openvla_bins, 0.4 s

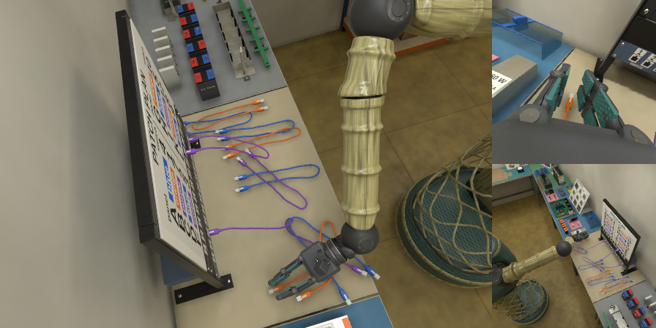R 88 307 803, -78 60 19, -47 -76 45, 25. Base. Camera 1757, -12 -46 -88

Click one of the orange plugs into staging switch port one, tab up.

132 131 147 135 146 144 56 128 128 128
